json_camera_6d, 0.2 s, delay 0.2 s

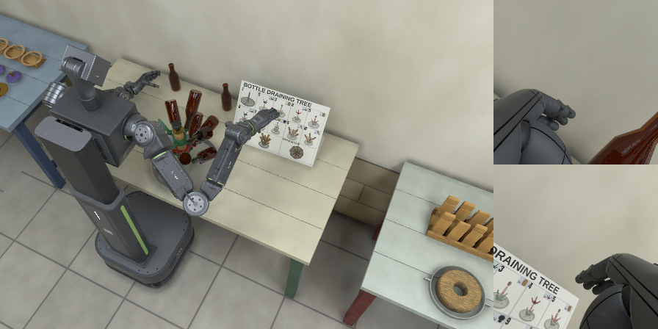R 79 -174 1764, 39 12 91, 57 -81 -14, 81, tips 12 -10 103, 17 88 105, 4 89 105, -10 90 103, -24 88 86. L -459 -441 2256, 100 -1 9, 6 85 -52, 81, tips 13 11 103, 17 -89 104, 3 -90 105, -10 -90 102, -24 -88 86. Base. Camera 1727, -1 -54 -84
{"right": {"position": [0.079, -0.174, 1.764], "rotation": [-0.720, -0.577, 0.386, 0.573, -0.808, -0.137], "gripper": 0.081, "thumb": [0.012, -0.010, 0.103], "index": [0.017, 0.088, 0.105], "middle": [0.004, 0.089, 0.105], "ring": [-0.010, 0.090, 0.103], "little": [-0.024, 0.088, 0.086]}, "left": {"position": [-0.459, -0.441, 2.256], "rotation": [0.072, -0.524, -0.849, 0.061, 0.852, -0.520], "gripper": 0.081, "thumb": [0.013, 0.011, 0.103], "index": [0.017, -0.089, 0.104], "middle": [0.003, -0.090, 0.105], "ring": [-0.010, -0.090, 0.102], "little": [-0.024, -0.088, 0.086]}, "base": [0.000, 0.000, 0.000]}

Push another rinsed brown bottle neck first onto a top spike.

{"right": {"position": [0.079, -0.174, 1.764], "rotation": [-0.721, -0.576, 0.385, 0.573, -0.808, -0.137], "gripper": 0.081, "thumb": [0.012, -0.011, 0.104], "index": [0.017, 0.089, 0.105], "middle": [0.004, 0.089, 0.105], "ring": [-0.010, 0.090, 0.103], "little": [-0.024, 0.088, 0.086]}, "left": {"position": [-0.457, -0.439, 2.260], "rotation": [0.058, -0.546, -0.836, 0.070, 0.838, -0.542], "gripper": 0.081, "thumb": [0.013, 0.011, 0.103], "index": [0.017, -0.088, 0.104], "middle": [0.003, -0.090, 0.105], "ring": [-0.010, -0.090, 0.102], "little": [-0.024, -0.088, 0.085]}, "base": [0.000, 0.000, 0.000]}
